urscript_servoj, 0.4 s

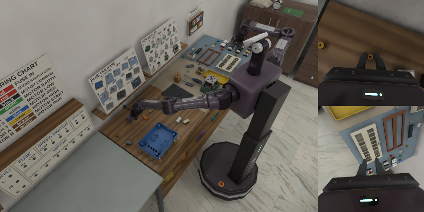R joints 128 74 -127 97 -76 -6 21, 516 -475 238, 30 -17 -94, 95 1 30, 24. L joints 78 54 -116 48 -31 0 125, 627 583 23, 44 24 -86, 49 -87 0, 26. Torso joints 760. Base. Camera -436 1002 1440, 54 -37 -76, -61 -79 -6
servoj([2.2372, 1.2984, -2.2189, 1.6877, -1.3182, -0.0961, 0.3611]) # right
rq_move(199) # right
servoj([1.3621, 0.9351, -2.0284, 0.8461, -0.5480, 0.0069, 2.1797]) # left
rq_move(195) # left
set_torso([0.760])
set_base([0.000, 0.000, 0.0000])

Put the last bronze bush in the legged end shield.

servoj([1.3681, 0.9428, -2.0275, 0.8582, -0.5524, 0.0012, 2.1784]) # left
rq_move(255) # left
set_base([0.000, 0.000, -0.0002])
